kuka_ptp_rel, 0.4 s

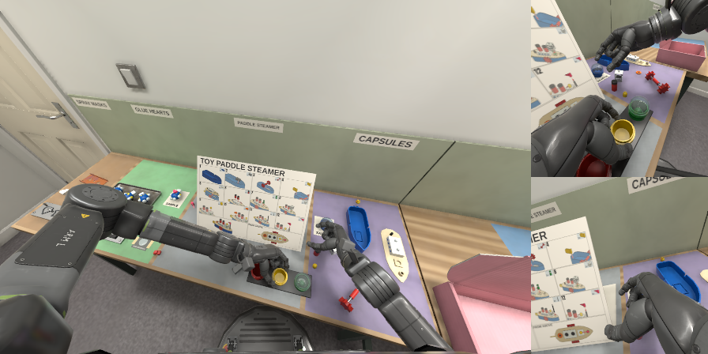R joints -24 33 -15 132 -3 -43 93, 351 -171 109, 42 63 -65, 83 -55 0, 40, tips 15 9 125, 15 84 125, 6 43 75, -10 40 66, -21 39 60. L joints 70 28 -125 105 20 -6 90, 250 -50 30, -47 -39 -79, -63 77 0, 29, tips 15 -16 124, 15 -74 125, 7 -45 63, -10 -43 56, -22 -41 51. Torso joints 384. Base. Head -1 46. Camera 71 -2 677, 70 -1 -72, -1 -100 0

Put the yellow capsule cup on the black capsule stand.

R: GRIP(40.8)
L: GRIP(39.2)
L: SET_thumb({thumb_x 0.6, thumb_y 16.2, thumb_z 1.1})
L: SET_index({index_x -1.2, index_y -18.0, index_z 1.3})
L: SET_middle({middle_x 0.0, middle_y 1.1, middle_z 3.5})
L: SET_ring({ring_x 0.5, ring_y 1.6, ring_z 1.5})
L: SET_little({little_x -0.4, little_y 1.0, little_z 2.5})
